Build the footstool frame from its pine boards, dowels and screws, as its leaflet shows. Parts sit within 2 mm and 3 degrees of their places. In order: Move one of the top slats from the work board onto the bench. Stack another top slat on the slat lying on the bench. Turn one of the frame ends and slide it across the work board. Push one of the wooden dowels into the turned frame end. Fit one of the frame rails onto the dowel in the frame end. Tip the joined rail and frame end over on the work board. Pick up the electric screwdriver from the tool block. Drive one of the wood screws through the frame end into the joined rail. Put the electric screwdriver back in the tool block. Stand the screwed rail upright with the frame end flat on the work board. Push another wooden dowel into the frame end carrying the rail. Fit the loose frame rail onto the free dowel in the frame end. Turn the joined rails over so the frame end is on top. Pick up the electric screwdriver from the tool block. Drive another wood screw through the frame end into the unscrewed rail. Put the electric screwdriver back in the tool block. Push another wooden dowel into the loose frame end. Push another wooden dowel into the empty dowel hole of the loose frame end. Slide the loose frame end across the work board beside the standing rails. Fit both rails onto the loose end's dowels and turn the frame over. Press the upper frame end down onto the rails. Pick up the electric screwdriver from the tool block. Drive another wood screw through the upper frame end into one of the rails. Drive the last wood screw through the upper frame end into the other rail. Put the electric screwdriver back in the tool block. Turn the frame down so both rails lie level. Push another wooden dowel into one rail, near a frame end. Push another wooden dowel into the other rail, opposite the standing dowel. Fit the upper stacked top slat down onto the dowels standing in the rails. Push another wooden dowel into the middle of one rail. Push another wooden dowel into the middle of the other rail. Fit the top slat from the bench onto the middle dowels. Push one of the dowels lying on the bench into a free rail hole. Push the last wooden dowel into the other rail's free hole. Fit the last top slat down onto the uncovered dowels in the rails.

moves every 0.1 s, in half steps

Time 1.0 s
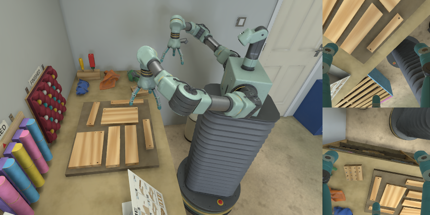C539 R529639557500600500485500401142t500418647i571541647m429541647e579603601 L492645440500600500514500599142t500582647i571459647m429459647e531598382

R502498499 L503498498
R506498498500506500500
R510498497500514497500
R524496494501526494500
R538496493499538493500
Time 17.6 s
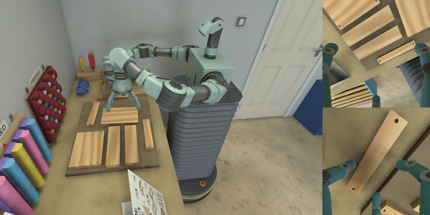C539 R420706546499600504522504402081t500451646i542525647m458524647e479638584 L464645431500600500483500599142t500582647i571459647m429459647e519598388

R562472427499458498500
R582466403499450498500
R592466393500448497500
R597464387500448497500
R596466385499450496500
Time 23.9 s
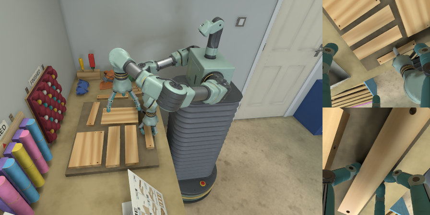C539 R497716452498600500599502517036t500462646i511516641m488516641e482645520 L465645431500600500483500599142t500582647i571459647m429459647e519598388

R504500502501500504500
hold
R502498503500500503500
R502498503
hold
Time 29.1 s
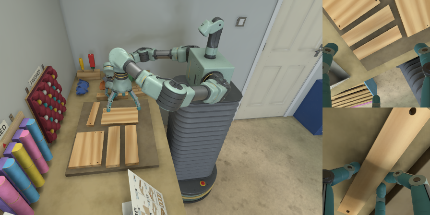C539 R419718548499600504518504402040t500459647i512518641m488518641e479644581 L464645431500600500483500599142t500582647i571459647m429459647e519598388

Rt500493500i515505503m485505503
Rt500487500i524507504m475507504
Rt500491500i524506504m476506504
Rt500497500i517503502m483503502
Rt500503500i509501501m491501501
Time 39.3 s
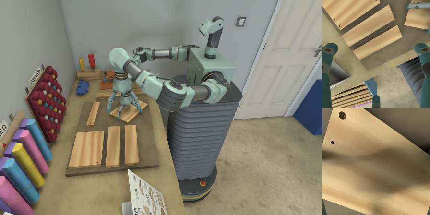C539 R454718501500600500548500588142t500402635i585549636m412548635e474637565 L465645431500600500483500599142t500582647i571459647m429459647e519598388

R533502507498446501500
R535502506498444501500
R536502505498444501500
R539502505500446500500t499507504i476491511m528494512
R544502504500446500500t499507504m529494512
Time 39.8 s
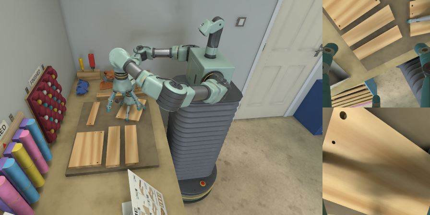C539 R461718502500600500509500600142t500403635i585548636m413548635e474635567 L465645431500600500483500599142t500582647i571459647m429459647e519598388

R547502502500448500500t499506504i477491511
R548502500497456500500t499506503i476491511
R547502499497466500500t499506503
R533502500t499505502m529494511
R520502500t499505503m528493512
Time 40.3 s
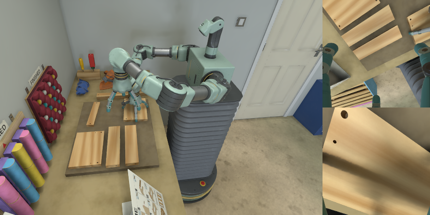C539 R469718502500600500484500599142t500403636i587549635m415550635e474633567 L464645431500600500483500599142t500582647i571459647m429459647e519598388

Rt499504502
Rt499504502i473491512
Rt499504502i473492512
R501498502500500500500t499504502
Rt499504502i472492512
Rt499504502
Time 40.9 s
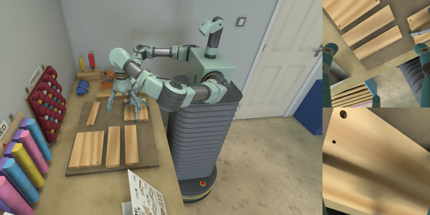C539 R470718502500600501483499599142t500403635i587548635m415549636e474633566 L465645431500600500483500599142t500582647i571459647m429459647e519598388

hold
R501498502500500500500t499503502i471492512
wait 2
Rm527493511
Rt500503501i472491512m525491511
Rt500501501i487496507m512497506
Rt500499500i501500500m500501500
Rt500498499i502501499m499502499
Rt500498497i503502498m498502498
Rt500496497i503503498m497502498
Rt500493495i507506494m491506493
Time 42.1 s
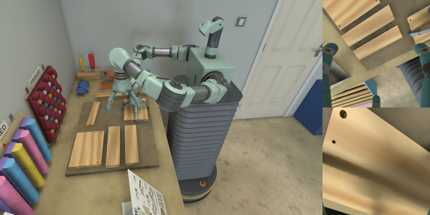C539 R470718502500600501483499599142t500399632i591550633m412550634e474633566 L465645431500600500483500599142t500582647i571459647m429459647e519598388

Rt500493495i505505495m492505494
Rt500495496m495503496
Rt500497498i501502499
hold
Rt500499499
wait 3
R504488502498500501500
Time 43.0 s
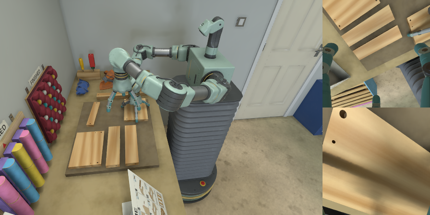C539 R470718502501600501484499599142t500392627i596555628m404555629e474633566 L465645431500600500483500599142t500582647i571459647m429459647e519598388

R506474501498498501500
R504456502
R504446502
R502440503
R503436500
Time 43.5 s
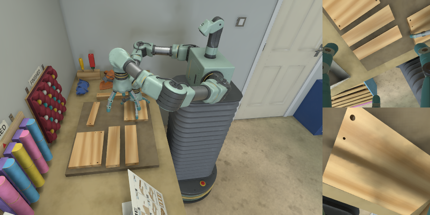C539 R470711502500600500483500598142t500392627i596555628m404555629e474627568 L465645431500600500483500599142t500582647i571459647m429459647e519598388

R503438500
R503444500
R501458502
hold
R501490502
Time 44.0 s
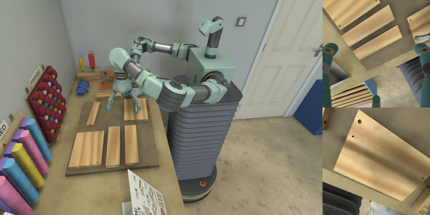C539 R470699502500600500483500598142t500392627i596555628m404555629e475620569 L465645431500600500483500599142t500582647i571459647m429459647e519598388

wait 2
Rt500499500i499500500
Rt500503504i496497504m504498504
Rt500512511i488493510m512493510
Rt500522516i481489515m520489515
Rt500523515i479488515m521488515
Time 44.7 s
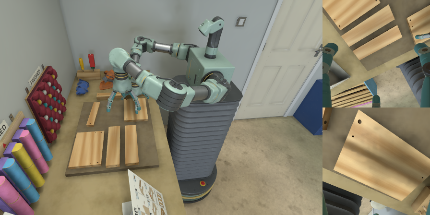C539 R470699502500600500483500598142t500402637i586550637m414549637e475620569 L465645431500600500483500599142t500582647i571459647m429459647e519598388

hold
hold
hold
hold
R503496510t500505500i495497500m505497500
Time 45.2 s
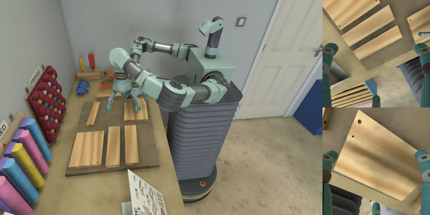C539 R470699502500600500483500598142t500418646i572541647m429541647e475620569 L465645431500600500483500599142t500582647i571459647m429459647e519598388

R506492521t500512500i489494500m511494500
R505490536
R507486548t500510500i491495499m509495499
R509484564t500506500i491495500m509495500
R510482575t500506500i490494500m510494500
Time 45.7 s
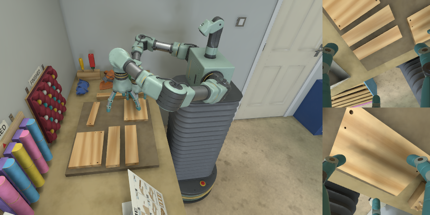C539 R471698508500600500483500598120t500432647i559534647m441534647e476619577 L465645431500600500483500599142t500582647i571459647m429459647e519598388

R511482585t500505500i490494500m510494500
R510482591t500506500i490494500m510494500
R511482595t500507500i490494500m510494500
R512484597t500508500i490494500m510494500
R514486596500500500500t500508500i490494500m510494500
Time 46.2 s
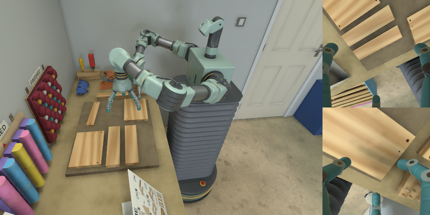C539 R473694529500600500483500598088t500442647i543525647m457525647e484616596 L465645431500600500483500599142t500582647i571459647m429459647e519598388

R512488597t500509500i490494500m510494500
R511492595t500509500i490494500m510494500
R512496597t500509500i489494500m511494500
R512500594t500512500i489494500m511494500
R513506591t500512500i489494500m511494500
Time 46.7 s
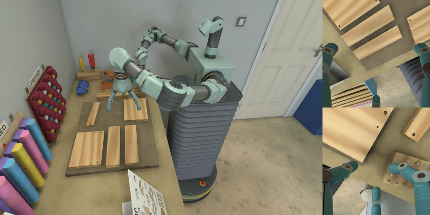C539 R475693551500600499483501598056t500456647i528516647m472516647e498616615 L465645431500600500483500599142t500582647i571459647m429459647e519598388

R511512583t500512500i489494500m511494500
R510520571t500513500i490494500m510494500
R507524555t500513500i495497500m505497500
R506530541t500513500i496497500m504497500
R505534526t500502499i496498498m504498498
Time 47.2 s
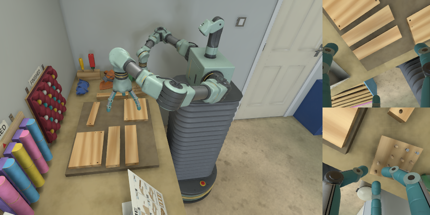C539 R477698566500600499483501598025t500476647i517510647m483510647e509619626 L465645432500600500483500599142t500582647i571459647m429459647e519598388

R504538515t500506497i489494495m511494495
R502532506t500502499i498499499m502499499
R503526500t500509498i493496497m508496497
R502512499t500513495i488493493m512493493
Rt500515493i483490489m517490489
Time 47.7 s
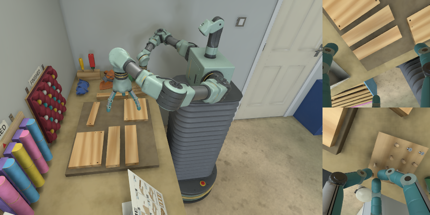C539 R477705568500600500483500598004t500486644i507504643m493504643e509622626 L464645432500600500483500599142t500582647i571459647m429459647e519598388

R502498499t500496502i506503503m494503503
Rt500493505i509507505m491507505
hold
hold
hold
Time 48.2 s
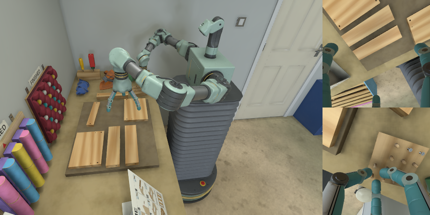C539 R477705568500600500483500598017t500483647i514508646m486508646e509622626 L464645432500600500483500599142t500582647i571459647m429459647e519598388

R503496498
R502496496
hold
hold
hold
R504512499500502500500
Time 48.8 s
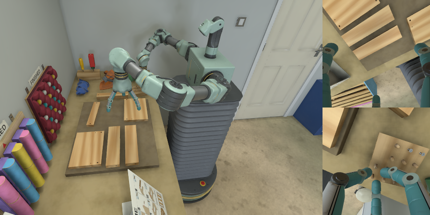C539 R477705567500600500483500598018t500483647i515509646m486508647e508622626 L464645431500600500483500599142t500582647i571459647m429459647e519598388

R504528499
R504540499
R504540499
R504534499e487510487
R502526499
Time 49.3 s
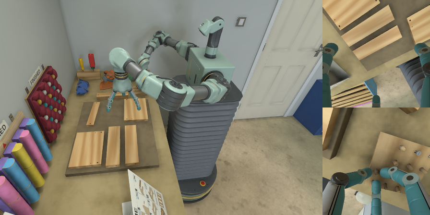C539 R477713567500600500484500599018t500483647i515509646m486508647e507626625 L464645431500600500483500599142t500582647i571459647m429459647e519598388

R502514499
hold
hold
hold
Rt500506500i496498500m504497500
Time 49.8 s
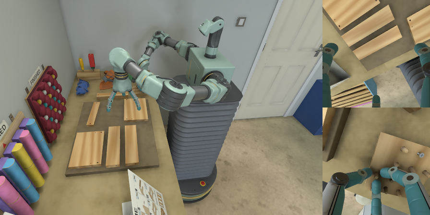C539 R477715567500600500483500599018t500483647i515509646m486509646e506626624 L465645431500600500483500599142t500582647i571459647m429459647e519598388

hold
Rt500506500i496497500
Rt500500499i496497500m504497500
Ri500499500m504498500
Rm504498500
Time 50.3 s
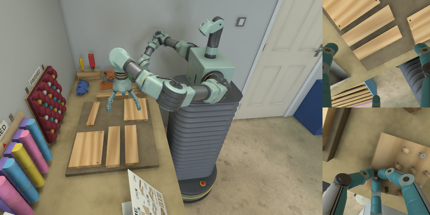C539 R477715567500600500483500599008t500486647i510506647m491505647e506626624 L465645431500600500483500599142t500582647i571459647m429459647e519598388

Rm505498500
Ri501501500m505498500
Rt500503499i496498498m503499498
Rt500506498i492496496m506497496
Rt500508497i489494495m507496494
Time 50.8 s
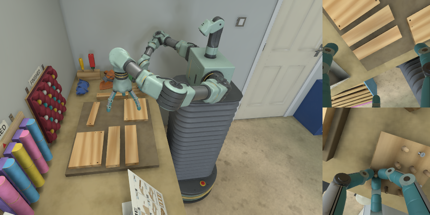C539 R477715567500600500484500599004t500487646i510506646m495503646e506626624 L464645431500600500483500599142t500582647i571459647m429459647e519598388

Rt500506497m507496495
Rt500506497m507496495
hold
hold
hold
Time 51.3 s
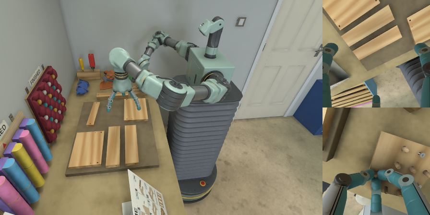C539 R477715567500600500483500599001t500488646i508506646m496502645e506626624 L464645432500600500483500599142t500582647i571459647m429459647e519598388

Rt500503498i496496497m503498498
Rt500501500i501499500m500500501
Rt500499500i503500500m498501500
Rt500497500i504501500m497502500
Rt500497500i504501500m497502500
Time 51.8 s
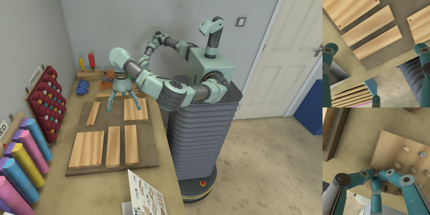C539 R477715567500600500484500599004t500487646i509507646m495503644e506626624 L464645431500600500483500599142t500582647i571459647m429459647e519598388

hold
Rm496502501
Rt500499500
R502498499i501500500
R500498497
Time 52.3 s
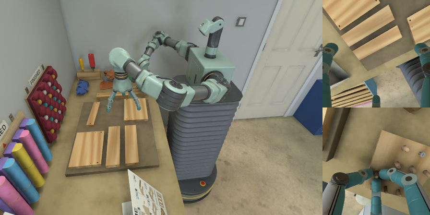C539 R477715567500600500484500599011t500484646i512508646m491505645e506626624 L464645431500600500483500599142t500582647i571459647m429459647e519598388

R496498495
R495496494
hold
Rm498501500
R502498499t500500501i501500501m497502501
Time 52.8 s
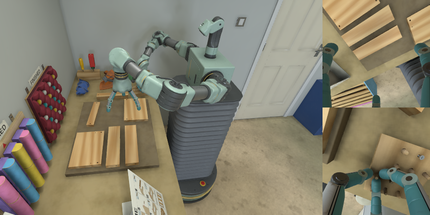C539 R476715567500600500483500599011t500484646i512508646m490506645e505626624 L464645431500600500483500599142t500582647i571459647m429459647e519598388

Rm497502501
Ri501500501
hold
Rt500501500
Rt500505500i497497500m503498500
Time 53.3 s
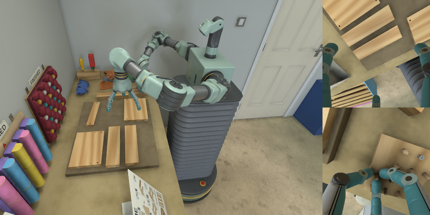C539 R476715567500600500484500599013t500484647i512508646m488507646e505626624 L465645431500600500483500599142t500582647i571459647m429459647e519598388

Rt500505500
Rt500501500i497497500m504498500
Rt500500499i496498500m504498500
Ri496498500m504498500
Ri498499500m500500501
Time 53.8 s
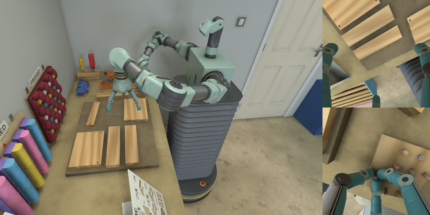C539 R476715566500600500484500599006t500486647i509505647m491505647e505626624 L465645431500600500483500599142t500582647i571459647m429459647e519598388

Rt500505499i496498498m504498498
Rt500508497i493496495m508496495
Rt500509496i491495494m509495494
hold
Rt500506497
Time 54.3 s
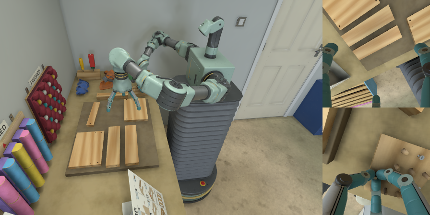C539 R476715567500600500484500599003t500489646i508504646m492504646e505626624 L464645431500600500483500599142t500582647i571459647m429459647e519598388

hold
hold
hold
R502494499t500507496i490495494m510495494
R502490499t500510495i487493492m513493492
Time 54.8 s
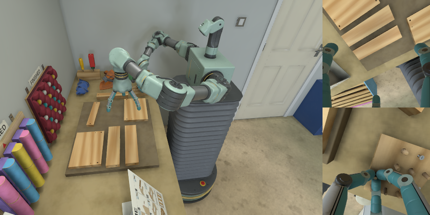C539 R476715567500600500484500599003t500489646i508504646m492504646e505626624 L464645432500600500483500599142t500582647i571459647m429459647e519598388

R502484499
R503480500i487493491m513493491
R503476500
R504474499
R503474498
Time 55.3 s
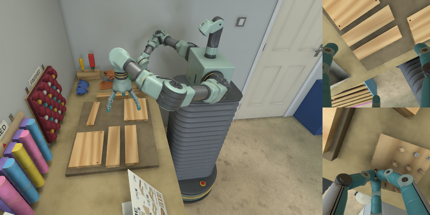C539 R476711567500600500483500599002t500489646i507504645m493504645e506624624 L464645431500600500483500599142t500582647i571459647m429459647e519598388

R503476498
R502482499
hold
hold
hold
R498478494
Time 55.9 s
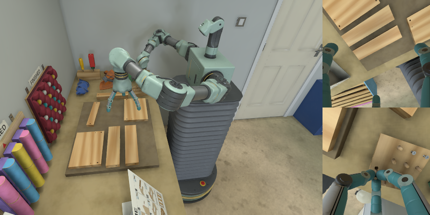C539 R476708566500600500484500599002t500489646i507504645m493504645e507623625 L464645431500600500483500599142t500582647i571459647m429459647e519598388

R492458486
R471440462
R451436437
R427444410
R413456391
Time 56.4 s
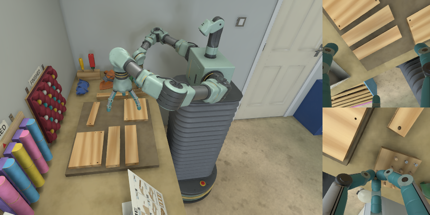C539 R468697557500600500483500599002t500489646i507504645m493504645e499618617 L465645432500600500483500599142t500582647i571459647m429459647e519598388

R408478384
R413498388
R431520412
R454536437
R475546468
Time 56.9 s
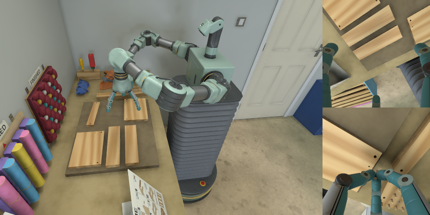C539 R450698535501600500484500599002t500489646i507504645m493504645e483618595 L464645431500600500483500599142t500582647i571459647m429459647e519598388

R490544487
R499530498
Rt500510494i487493492m512493492
hold
hold
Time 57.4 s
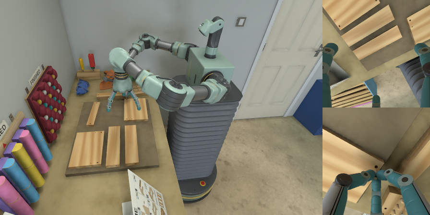C539 R449705534500600500484500599002t500490645i507505645m493504645e482622592 L465645431500600500483500599142t500582647i571459647m429459647e519598388

Rt500510495m513493492
hold
hold
R502498503
hold
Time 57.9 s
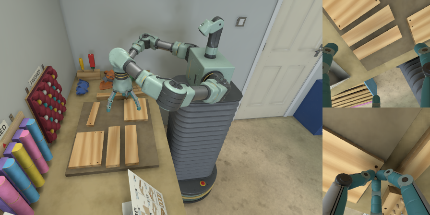C539 R449705534500600500484500599002t500490645i507505645m493504645e482622592 L464645431500600500483500599142t500582647i571459647m429459647e519598388

hold
hold
R504500499
R503504498
R503508498
R503510498
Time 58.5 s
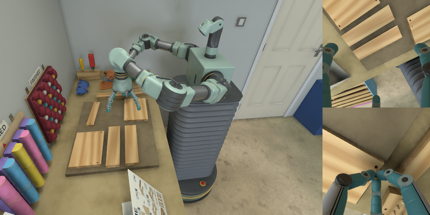C539 R449706534500600500483500599002t500490645i507505645m493504645e482623592 L465645431500600500483500599142t500582647i571459647m429459647e519598388

R503512500
R503514500
R503516500
R503514500
R503510500
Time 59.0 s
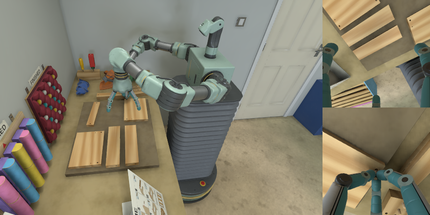C539 R449708533500600500483500599002t500490645i507505645m493504645e481625592 L465645431500600500483500599142t500582647i571459647m429459647e519598388

R504510502502500499500
Ri488493493m512494493
hold
hold
R505500504
